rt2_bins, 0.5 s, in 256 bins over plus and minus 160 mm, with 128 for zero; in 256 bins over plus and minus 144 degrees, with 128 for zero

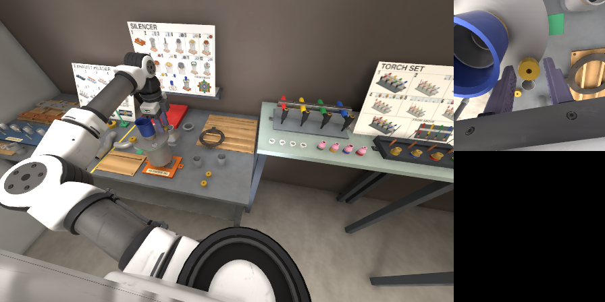R 673 360 212, 0 1 -100, 99 10 0, 35. Base. Head 11 49. Camera 247 16 610, 65 13 -75, 20 -98 0

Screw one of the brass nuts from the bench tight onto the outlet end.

0 132 125 138 128 128 171 173 128 128 128 128 128
